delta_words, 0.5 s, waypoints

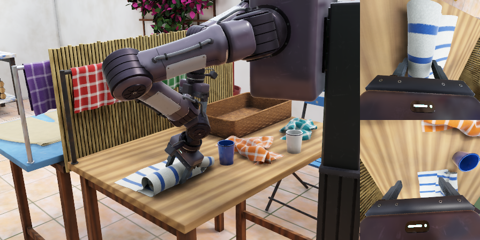R 18 426 1452, -16 99 -3, 67 9 -74, 98. L -41 542 1198, -35 86 38, -59 -51 63, 61. Camera 583, -2 29 96, 100 5 0

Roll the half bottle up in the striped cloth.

R right 0 L right 19 down 1 near 20 tipaway 0 close 10
